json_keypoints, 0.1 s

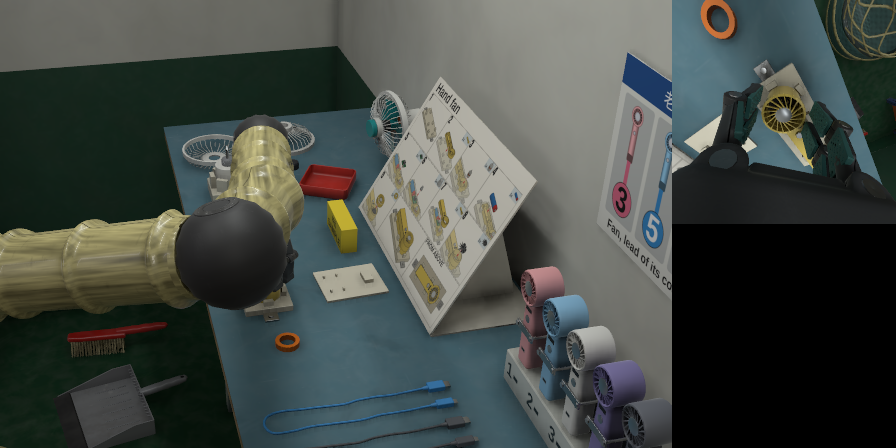R 591 -276 62, 0 1 -100, -32 95 1, 63. Base. Camera -120 -1375 929, 53 68 -51, 79 -61 2
{"arm": {"points": [591.5, -276.2, 182.2, 604.6, -314.8, 61.9, 577.8, -236.3, 62.4]}, "base": [0.0, 0.0, 0.000]}

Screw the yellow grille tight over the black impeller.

{"arm": {"points": [591.7, -275.8, 182.6, 604.6, -314.4, 62.3, 578.1, -235.9, 62.8]}, "base": [0.1, 0.0, 0.000]}
